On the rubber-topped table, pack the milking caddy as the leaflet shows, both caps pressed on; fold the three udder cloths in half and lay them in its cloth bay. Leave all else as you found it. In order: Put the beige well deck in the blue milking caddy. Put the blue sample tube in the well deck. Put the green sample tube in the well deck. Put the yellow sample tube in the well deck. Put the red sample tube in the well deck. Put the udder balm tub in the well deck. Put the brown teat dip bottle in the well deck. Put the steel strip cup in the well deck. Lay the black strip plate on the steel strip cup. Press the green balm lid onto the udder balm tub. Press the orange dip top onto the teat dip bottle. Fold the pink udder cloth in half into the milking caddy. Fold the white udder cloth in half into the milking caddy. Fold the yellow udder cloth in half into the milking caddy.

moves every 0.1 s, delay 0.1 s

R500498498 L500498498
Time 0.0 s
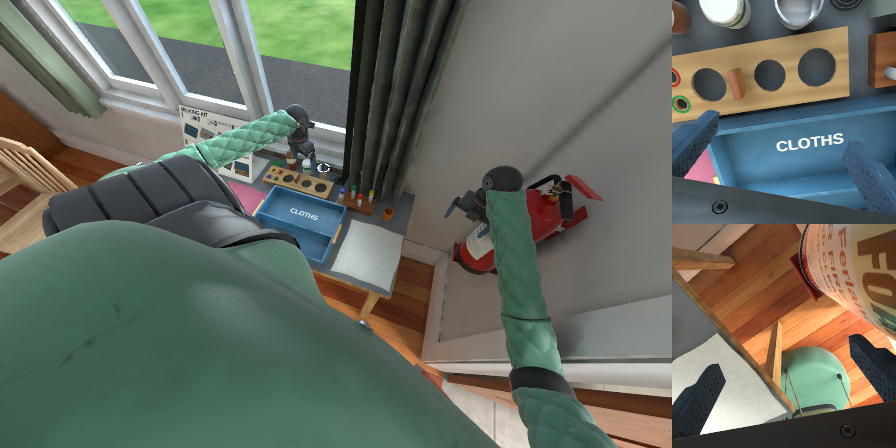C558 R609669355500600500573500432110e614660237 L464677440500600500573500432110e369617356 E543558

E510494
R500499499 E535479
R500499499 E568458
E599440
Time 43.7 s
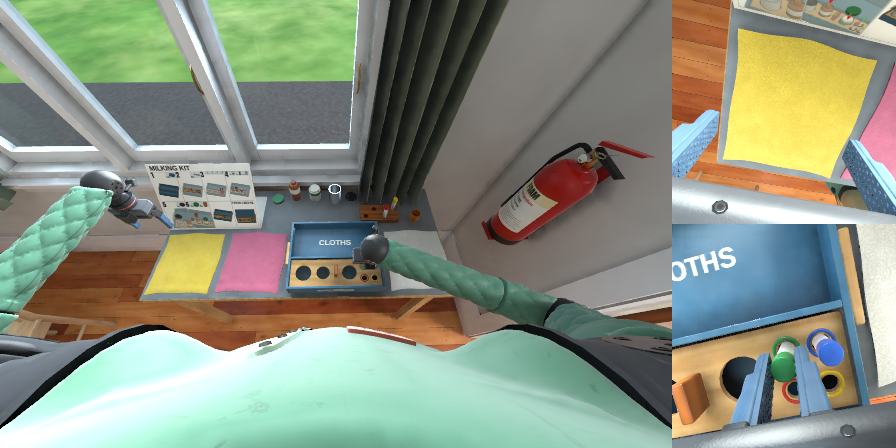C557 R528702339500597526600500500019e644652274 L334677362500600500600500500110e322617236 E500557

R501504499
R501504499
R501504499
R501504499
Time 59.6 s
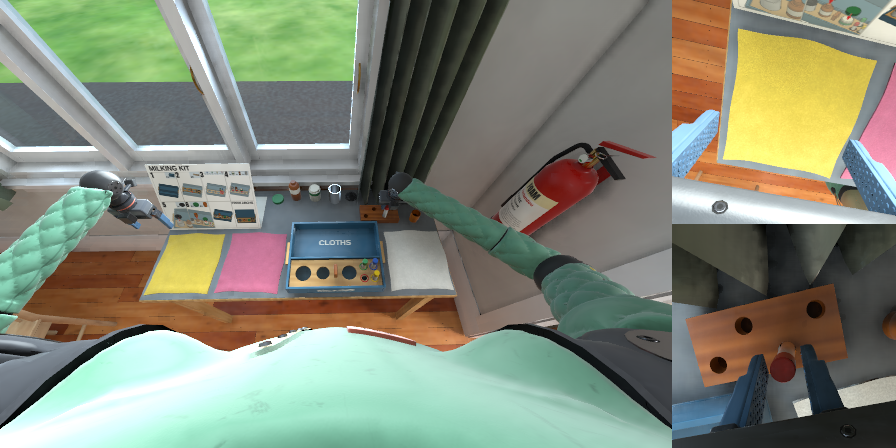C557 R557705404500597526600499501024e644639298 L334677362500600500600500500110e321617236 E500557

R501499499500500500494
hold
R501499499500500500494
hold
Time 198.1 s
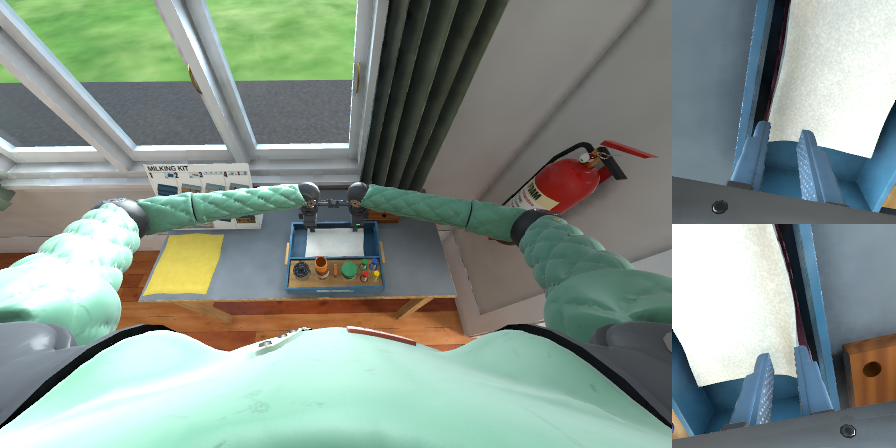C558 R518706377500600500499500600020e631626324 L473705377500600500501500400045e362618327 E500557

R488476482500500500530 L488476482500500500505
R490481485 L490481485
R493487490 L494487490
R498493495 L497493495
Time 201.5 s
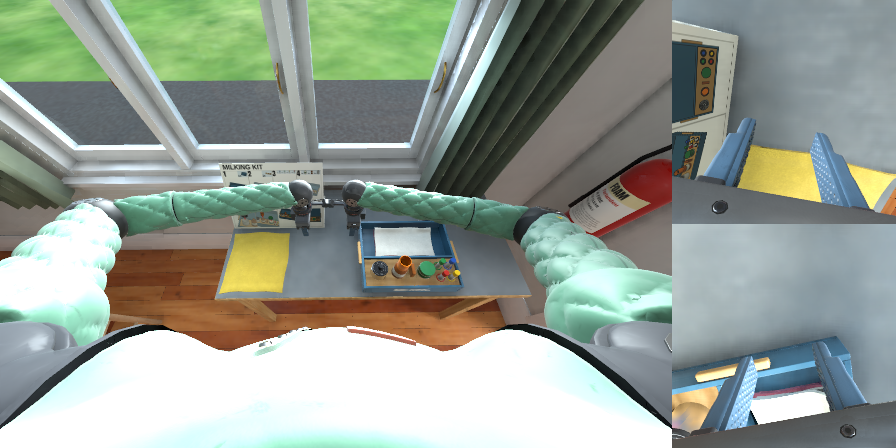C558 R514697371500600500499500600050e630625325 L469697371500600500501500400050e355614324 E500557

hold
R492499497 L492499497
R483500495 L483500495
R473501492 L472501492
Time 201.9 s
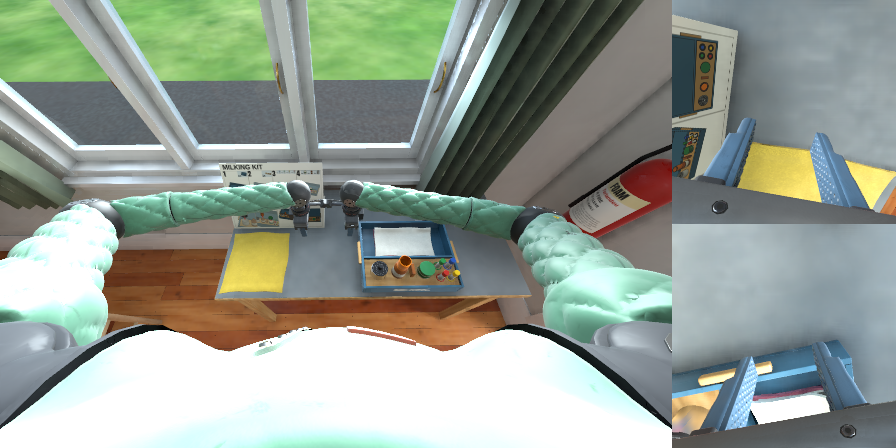C558 R511698370500600500499500600050e628626326 L466697370500600500501500400050e353613322 E500557

R464501489 L464501489
R458501487 L458502488
R454501487 L454503487
R454502487 L454502487
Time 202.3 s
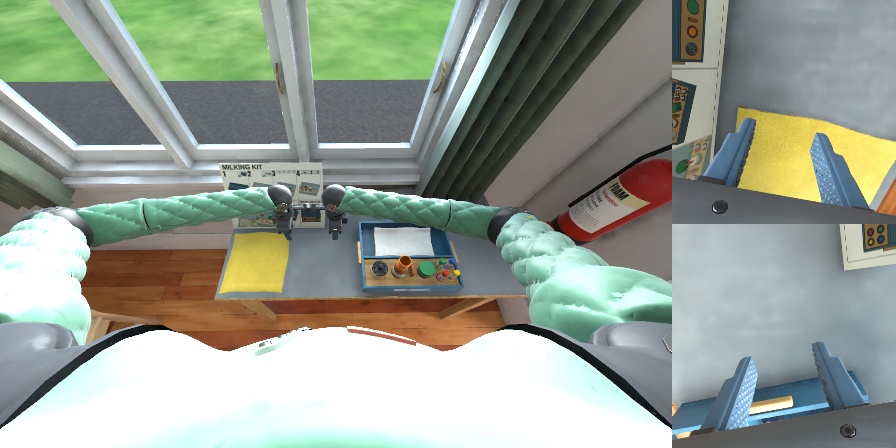C558 R494699366500600500499500600050e614632331 L449698366500600500501500400050e341608311 E500557

R454502487 L454502487e473482475
R454502487 L454502487e474481475
R455502488 L455502488e476482474
R454501487 L454502487
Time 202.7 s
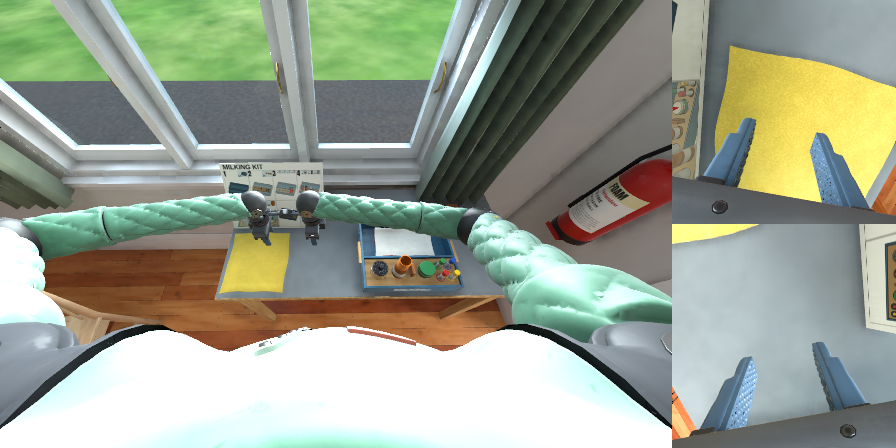C558 R474700361500600499499501600050e597638335 L429700361500600500501500400050e329600298 E500557

R454501487e454507507 L454502487
R456503486e456506506 L456503487
R457504486 L457505487
R461509486 L461509486
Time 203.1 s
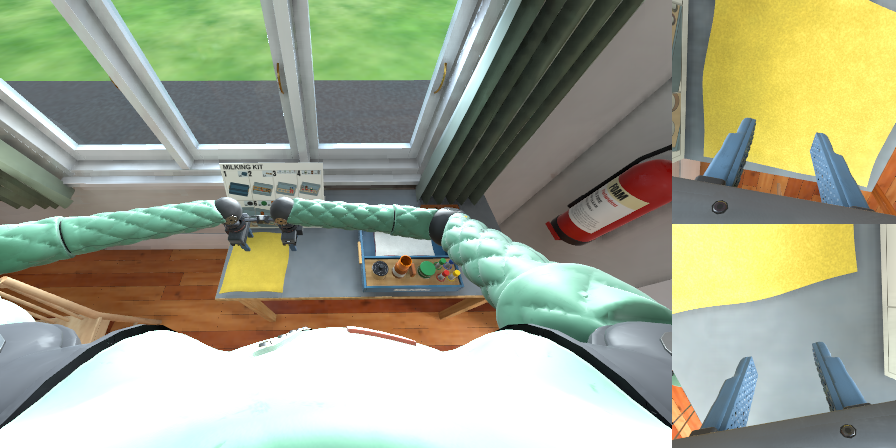C558 R452703355500600499499501600050e579641337 L407703355500600500501500400050e320592285 E500557

R467514487 L466514486
R475520486 L474520487
R483523488 L483524488
R489526491 L490526490
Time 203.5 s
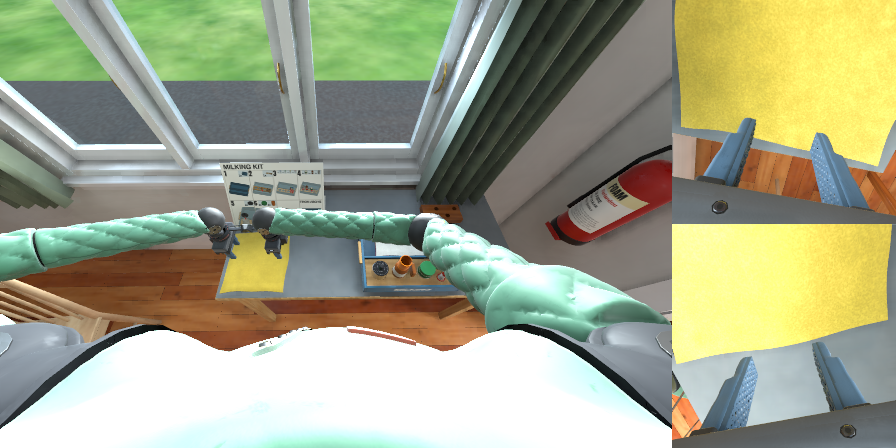C558 R442712350500600499499501600050e568646334 L397713350500600500501500400050e317590279 E500557

R494524494 L494524494501500500500
R498522496 L497521496
R499520498 L500519498
R500515498 L501516499e506509509
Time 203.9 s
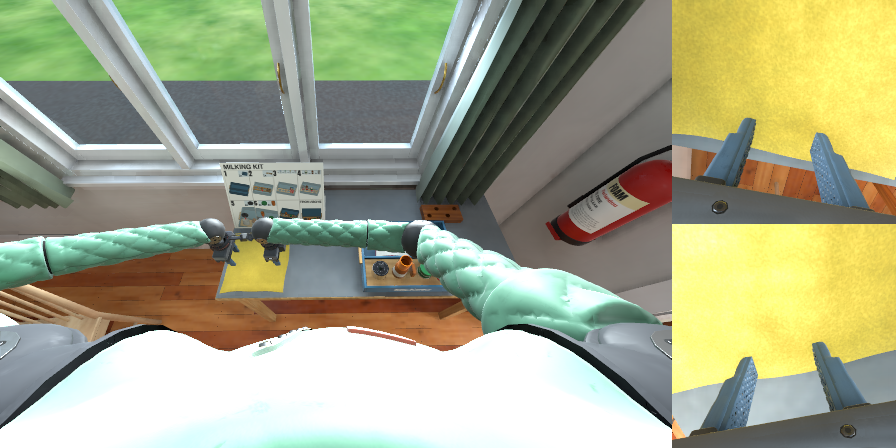C558 R441722349500600499499501600050e565649331 L395722349500600500501500400050e319594279 E500557

R501511499 L501512499
R501505499 L500505499
hold
L501498499
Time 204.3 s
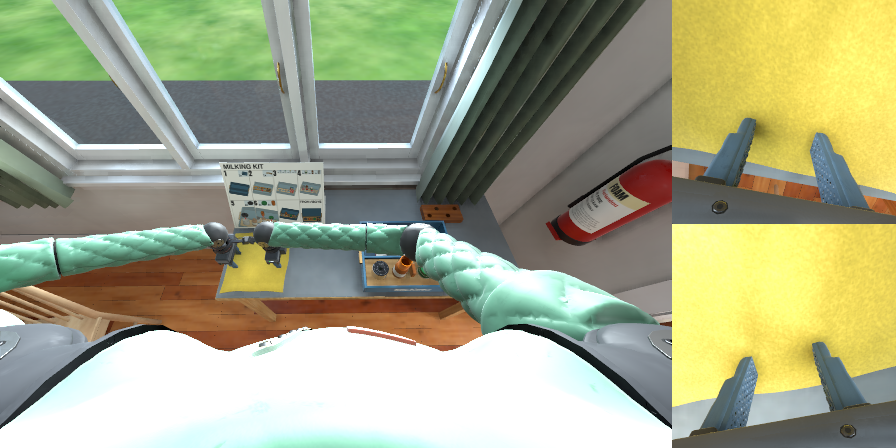C558 R441725349500600500499500600050e564650329 L395725349500600500501500400050e320595280 E500557

R501499500
hold
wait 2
R501500499 L501500499
R501501499 L501501499
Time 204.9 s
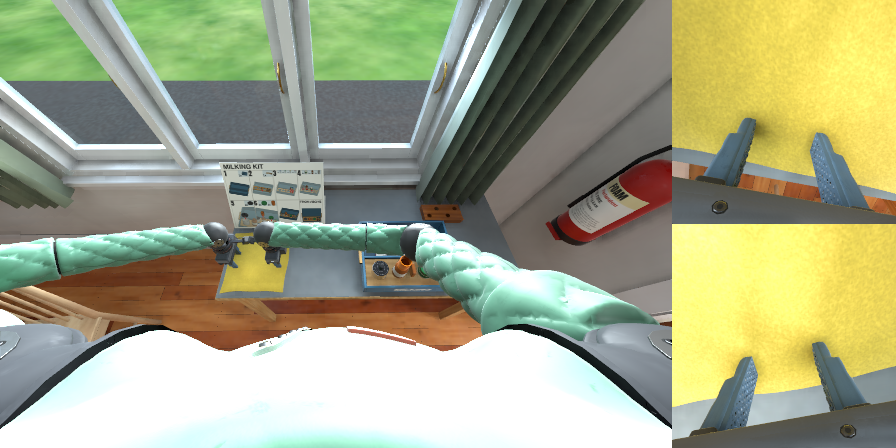C558 R441725349500600500499500600050e564650329 L395725349500600500501500400050e320595280 E500557

R501501499 L501501499
R500501499 L501501499
R500502499 L501501499
R501502499
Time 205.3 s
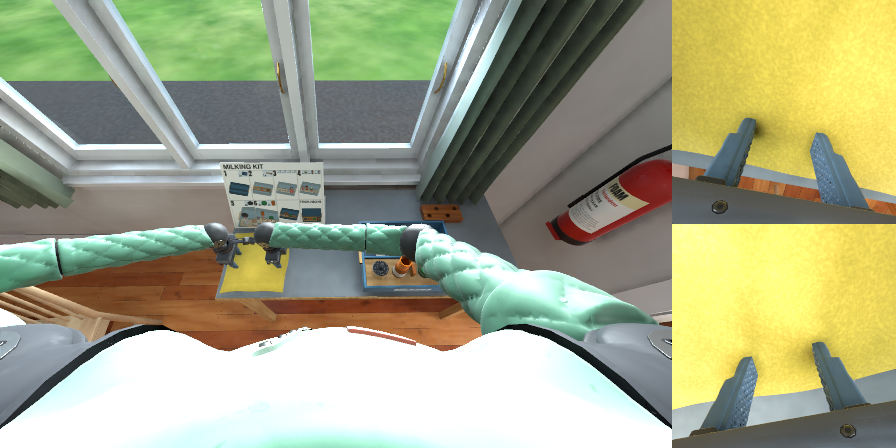C558 R440726349500600500499500600050e564651329 L395726349500600500501500400050e320596281 E500557

hold
L501501499
hold
R501501499500501500494 L501501499500500500494
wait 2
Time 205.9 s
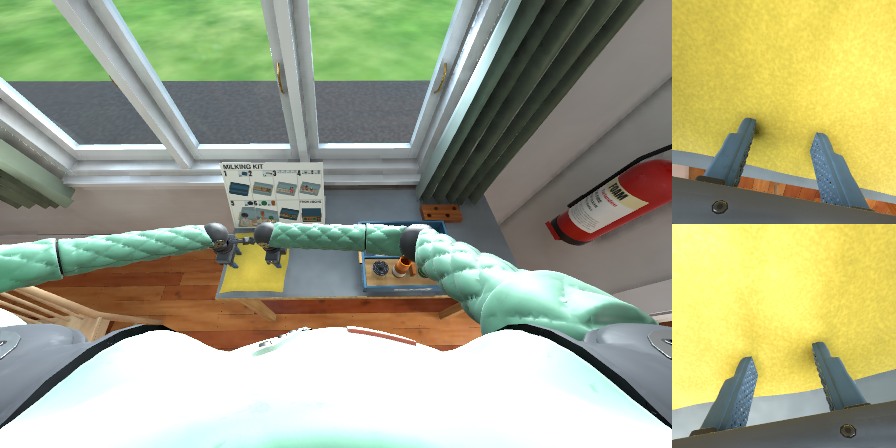C557 R440726349500600500500500600045e563651329 L395726349500600500501500400050e320596281 E500557

L501500499
R501501499500500500494 L501500499500500500494
hold
hold
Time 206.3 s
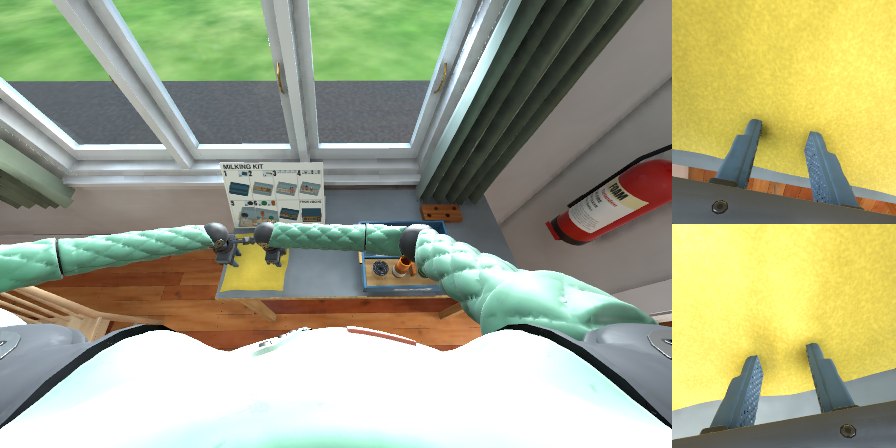C557 R440726349500600500500500600040e563651329 L395726349500600500501500400040e320596281 E500557

L501501499
R501501499500500500494 L501501499500500500495
hold
hold
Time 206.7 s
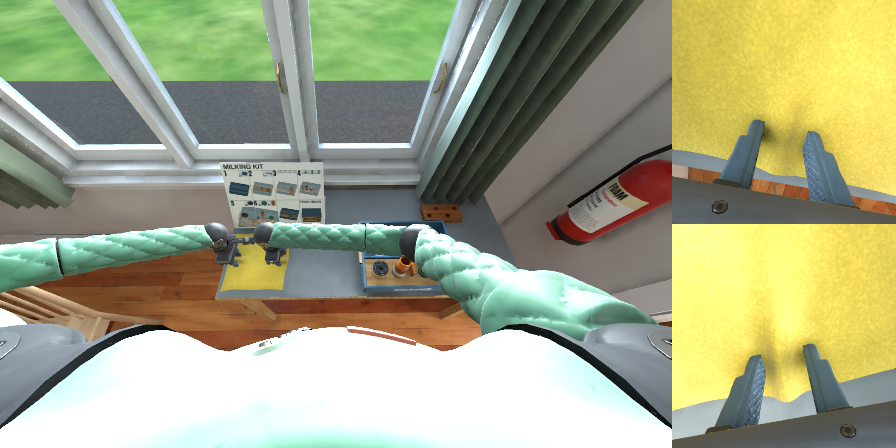C557 R440726349501600500500500600035e563651330 L395726349500600500501500400036e320596281 E500557

L501500499
R501501499500500500495 L501500499500500500493
hold
L501501499
hold
R501501499500500501493 L501500499500500500495
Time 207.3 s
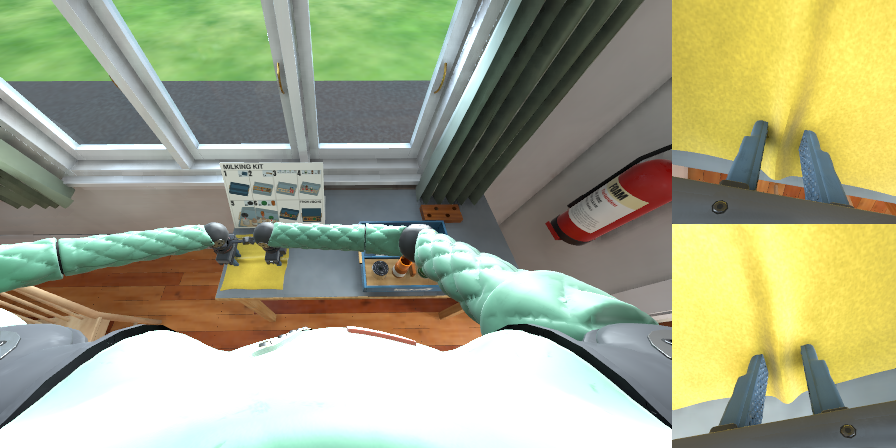C557 R440726349501600500500500600024e563651330 L395726349500600500500500400025e320596281 E500557

hold
L501501499
hold
R501501499501500500495 L501501499501500500494
hold
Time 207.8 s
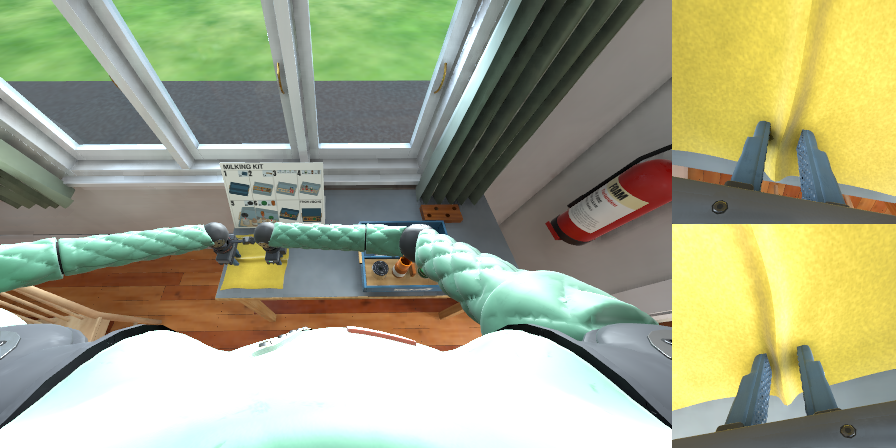C557 R440726350500600500500500600020e564651329 L395726349500600500500500400020e320596281 E500557

L501500499500500500500
hold
R501501498500500500494 L501501499500500500494
hold
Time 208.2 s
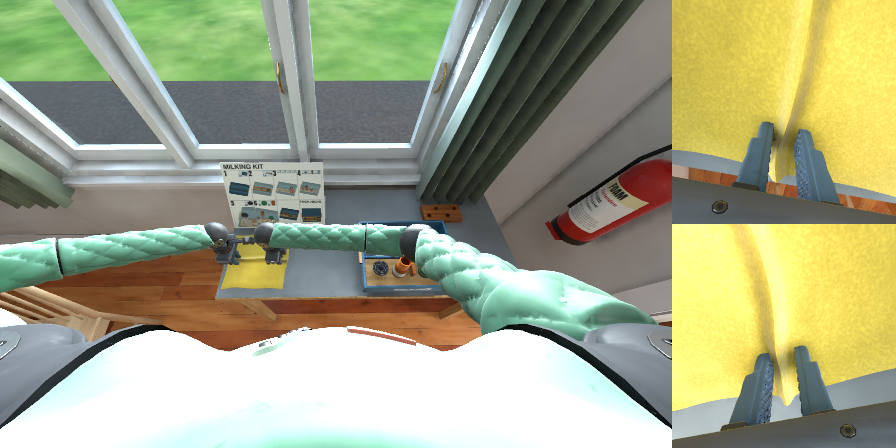C557 R440726349500600500500500600015e564651329 L395726349500600500500500400015e320596281 E500557

hold
hold
R501502499499499500495 L501501499500500500495
hold
R501501499500500500500
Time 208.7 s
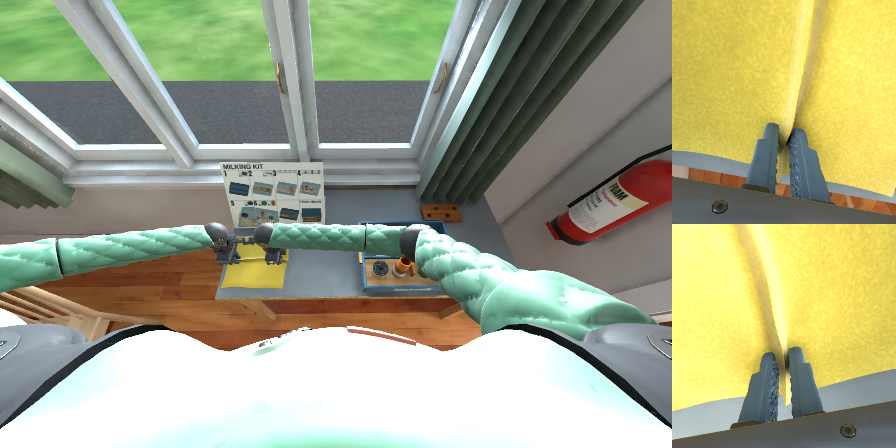C557 R440726349500600500499500600011e563651330 L395726349500600500500500400011e320596281 E500557

hold
R501501499500500500496 L501500499500500500496
hold
L501501498
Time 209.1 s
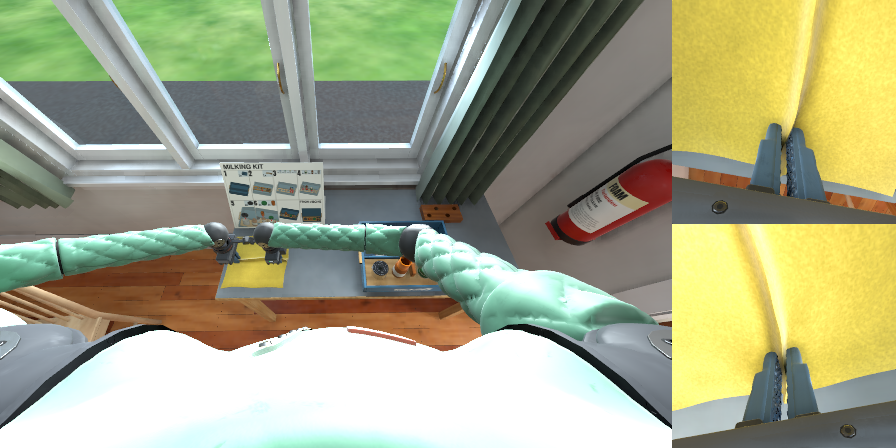C557 R440726349500600500500500600007e563651329 L395726349500600500500500400007e320596281 E500557

hold
hold
hold
hold
hold
hold
hold
hold
R502502499
hold
R502501499
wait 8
R501502499
hold
R502501499
hold
L501502498
hold
L501501498
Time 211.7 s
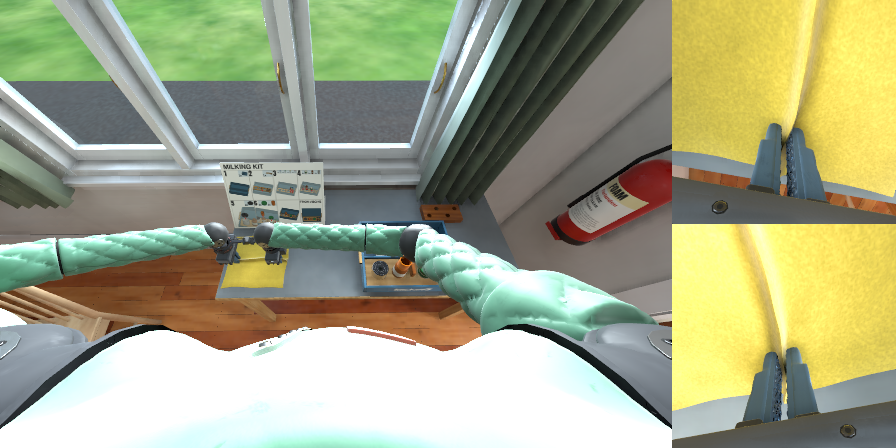C557 R440726349500600500500500600006e563651329 L395726349500600500500500400007e320596281 E500557

hold
hold
hold
hold
R501502499
hold
hold
R502501499
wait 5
R501502499 L501500498
L501501498
hold
R502501499
hold
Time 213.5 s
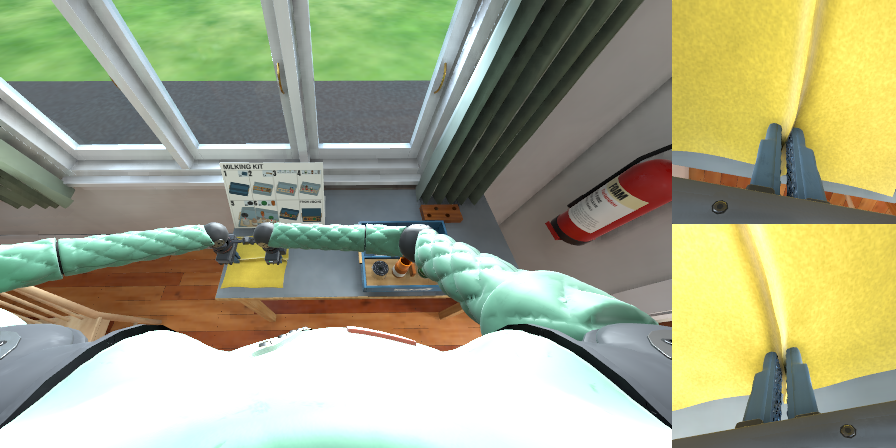C557 R440726349500600500500500600006e563651329 L395726349500600500500500400007e320596281 E500557

hold
hold
R501502499
hold
hold
R502501499
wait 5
R501494499 L501493498
R501485499 L501484498
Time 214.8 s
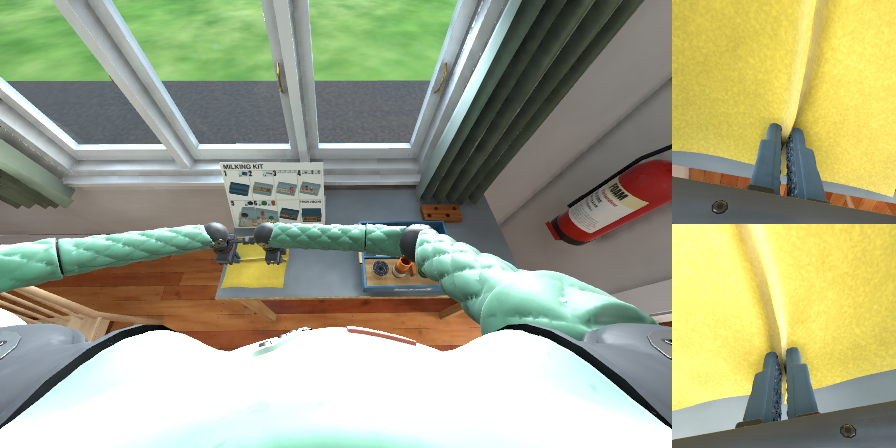C558 R440725349500600500500500600006e564651329 L395725349500600500500500400006e320595280 E500557

R501477499 L501477499
R502474499 L500474499
R502474499 L501473499
R501474498 L501473499
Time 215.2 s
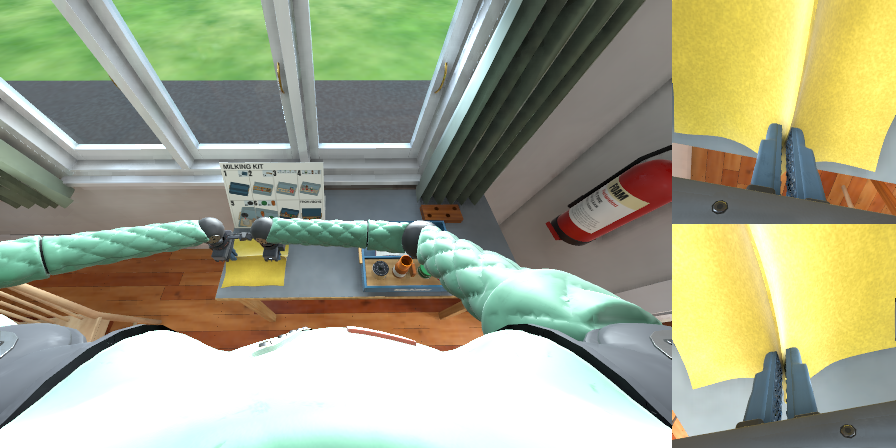C558 R441714349500600500500500600006e565648332 L396713349500600500500500400006e317590278 E500557

R500473499 L500473499
R500474499 L501475499
R501473500 L501474499
R501474499 L501474499
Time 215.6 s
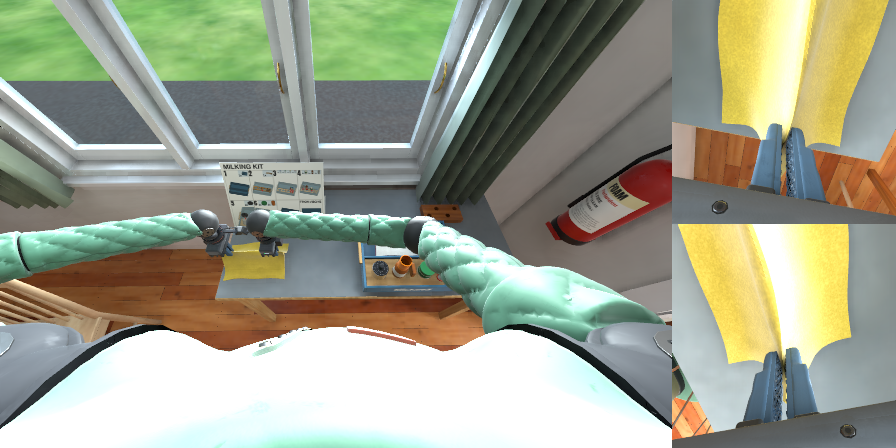C558 R441703349500600500500500600006e566646334 L395703349500600500500500400006e315585275 E500557

R501474499 L501474499
R501474499e496490509 L501473499
R501474499 L500474499
R501474499 L501474499
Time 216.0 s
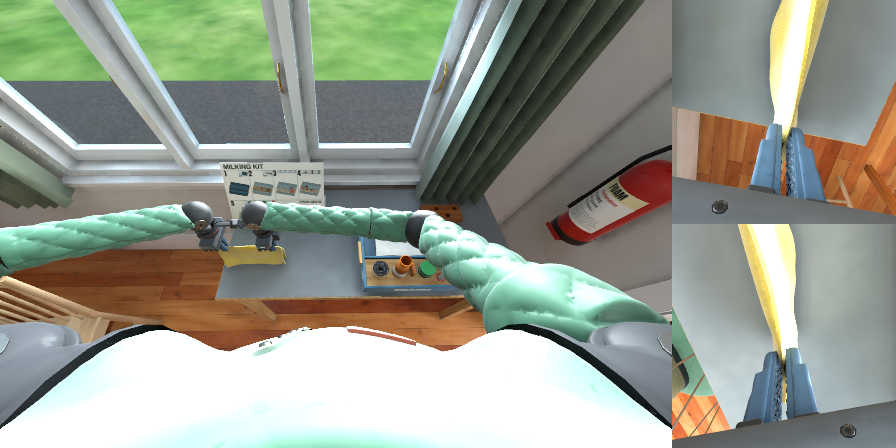C558 R440692349500600500500500600006e566642337 L395692349500600500500500400006e313580272 E500557

R502474499 L503473499
R504474499 L504473499
R510473500 L509473500
R516473500 L516474500e501496508
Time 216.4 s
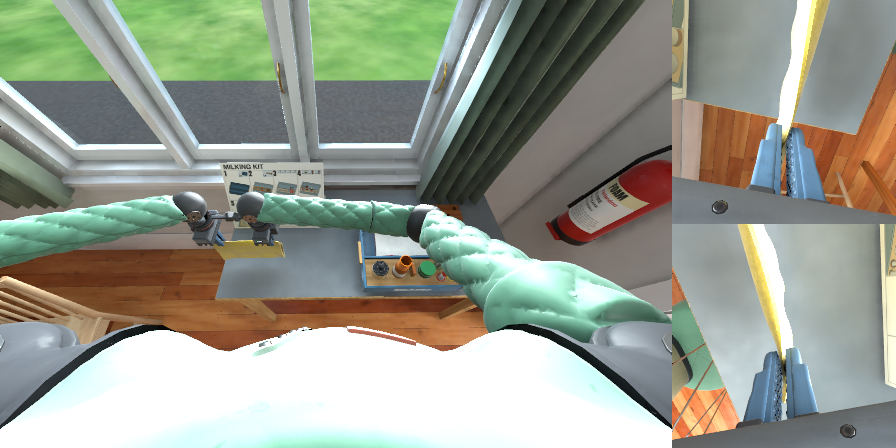C558 R442682349500600500500500600006e568639340 L397682349501600500500500400006e312577271 E500557

R524480500 L524480500
R531486500 L532486500
R537493501 L537493501
R539497501 L539497501
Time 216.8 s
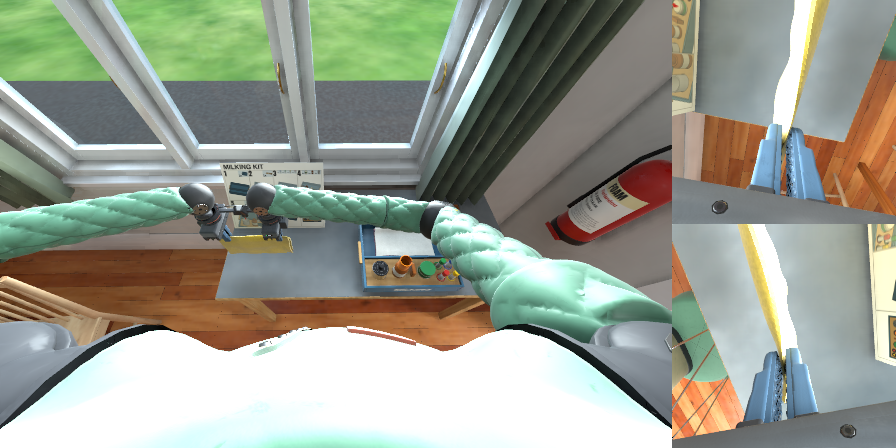C558 R455676350500600500500500600006e580637341 L410676349501600500500500400006e314580278 E500557

R539499500 L539499501
R539499500 L539499500
R539499501 L539499500e518519530
R540499501 L540499500e520518532
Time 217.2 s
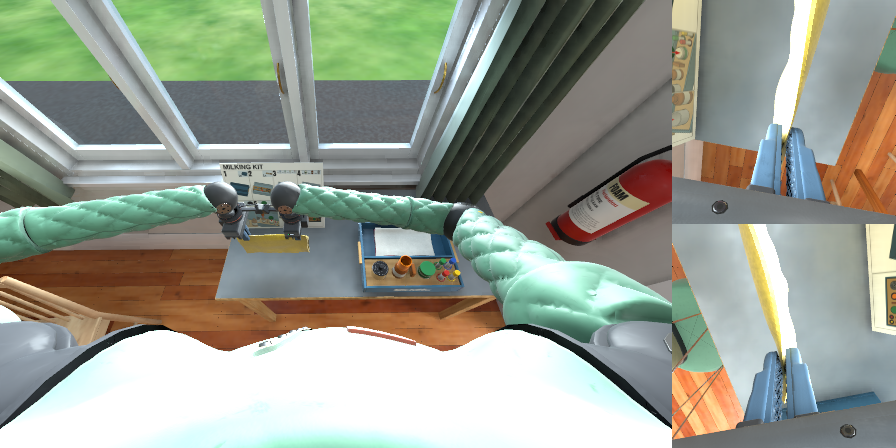C558 R471676350500600500500500600006e595636337 L426676350500600500500500400006e320588289 E500557

R540499501 L540498501
R540499501 L540498501
R539499501 L540499501
R538499500 L539499501
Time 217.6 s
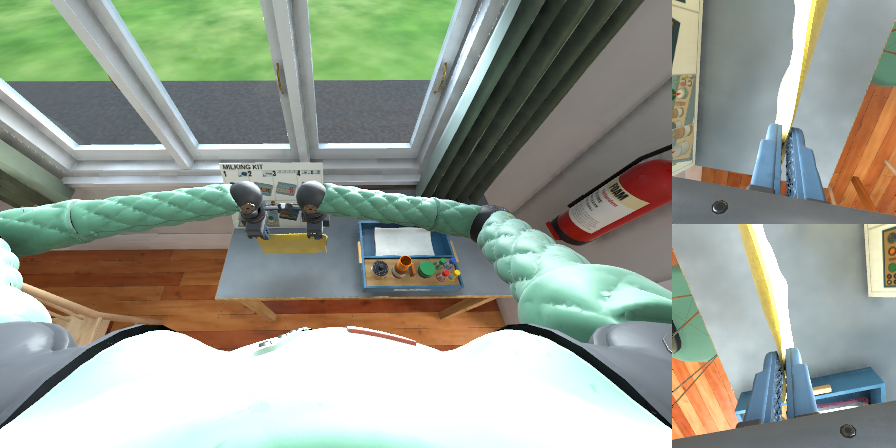C558 R487676351500600500500500600006e611633332 L442676351500600500500500400006e329596302 E500557

R539499500 L539499501
R540499501e535486490 L539499500
R539499501 L539499500
R539498501 L539499501e530515528
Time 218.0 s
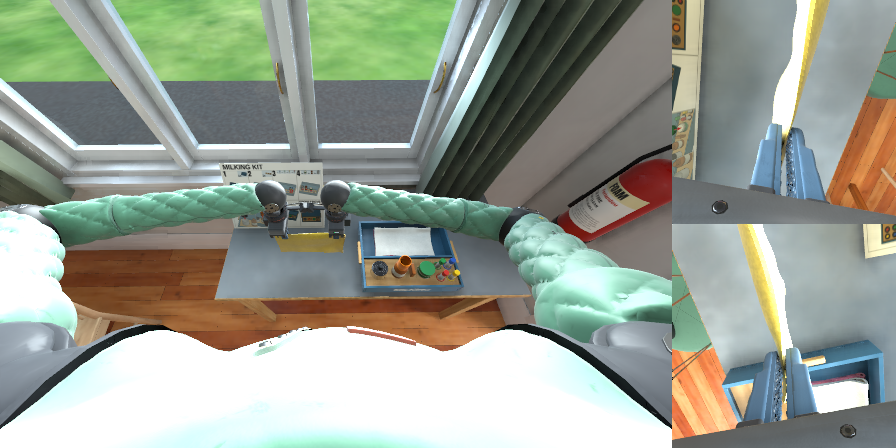C558 R504676352500600500500500600006e627628327 L459676351500600500500500400006e340604313 E500557

R540499501 L539499501e532514528
R539499501 L539498500e532515526
R539499500 L540499500e534516525
R539498501 L539499501e534514524
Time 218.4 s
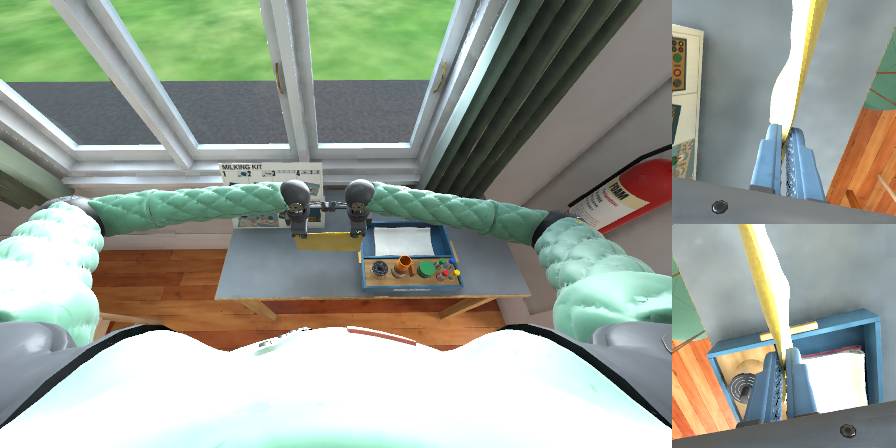C558 R522676352500600500500500600006e641622319 L477676352500600500500500400006e353611324 E500557

R540498501 L539499501
R539499501 L539499501
R539500501 L538499501
R538499500 L538498500
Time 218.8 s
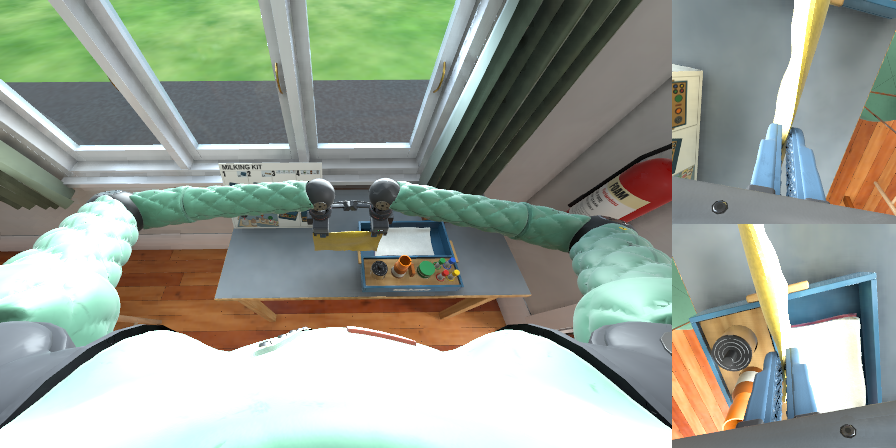C558 R537676353500600500500500600006e655614310 L492676353500600500500500400006e368616333 E500557

R538499500 L538499500
R539499501 L539499501
R538499501 L538499501
R538498501 L538498501
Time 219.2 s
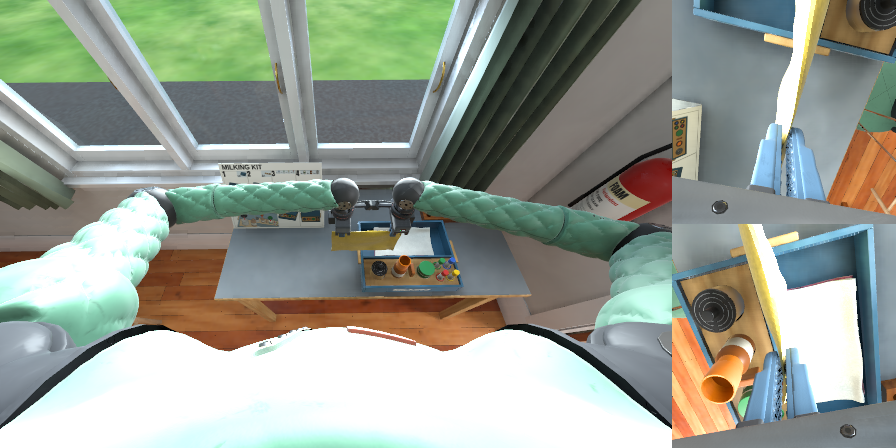C558 R555676354500600500500500600006e666606299 L510676354500600500500500400006e383621340 E500557

R537498501 L537499501
R538498501 L537499500e539504514
R538498501 L537499500
R538498501 L537498501
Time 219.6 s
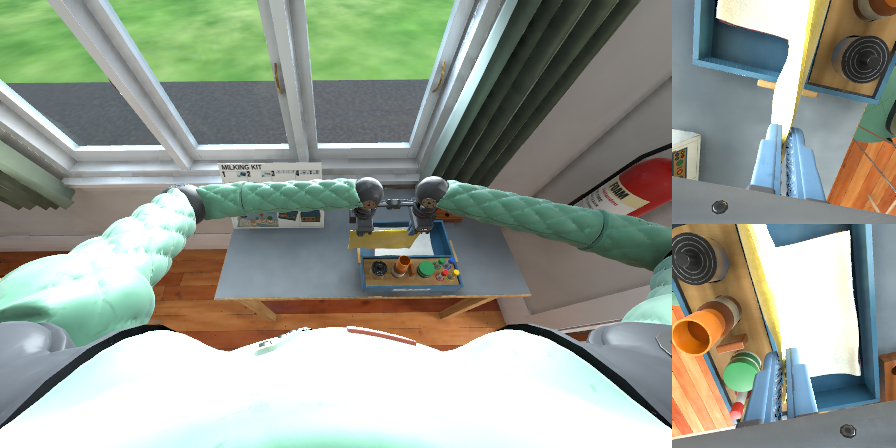C558 R570676355500600500500500600006e675598289 L525676354500600500500500400006e399623345 E500557

R537499500 L538498501
R538499500 L538498501
R535499501e512480485 L535499501
R533498501 L532499500
